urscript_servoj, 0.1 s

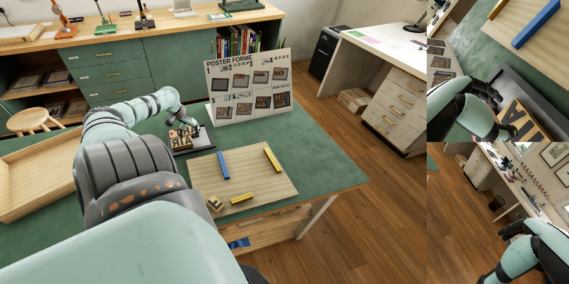R joints 25 33 -10 133 81 -140 89, 414 -224 1061, 0 0 -100, 100 0 0, 81, tips 13 -10 103, 18 89 104, 3 90 105. L joints -17 67 8 63 114 -67 -39, 231 673 853, -24 6 -97, -94 22 25, 41, tips 13 -12 104, 18 -66 105, 3 -66 105. Torso joints 345. Base. Head 61 46. Camera 50 73 1475, 30 61 -73, 88 -48 -3
servoj([0.4319, 0.5714, -0.1659, 2.3206, 1.4113, -2.4505, 1.5591]) # right
rq_move(0) # right
set_thumb([0.013, -0.010, 0.103]) # right
set_index([0.018, 0.089, 0.104]) # right
set_middle([0.003, 0.090, 0.105]) # right
servoj([-0.2980, 1.1637, 0.1446, 1.0934, 1.9865, -1.1645, -0.6859]) # left
rq_move(124) # left
set_thumb([0.013, -0.012, 0.104]) # left
set_index([0.018, -0.066, 0.105]) # left
set_middle([0.003, -0.066, 0.105]) # left
set_torso([0.345])
set_base([0.000, 0.000, 0.0000])
set_head([1.0704, 0.8057])

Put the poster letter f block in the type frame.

servoj([0.4310, 0.5717, -0.1651, 2.3213, 1.4114, -2.4501, 1.5586]) # right
servoj([-0.3449, 1.1738, 0.1789, 1.1558, 2.0228, -1.1963, -0.7275]) # left
rq_move(118) # left
set_thumb([0.013, -0.011, 0.104]) # left
set_index([0.018, -0.067, 0.105]) # left
set_middle([0.003, -0.067, 0.105]) # left
set_base([0.000, 0.000, -0.0004])
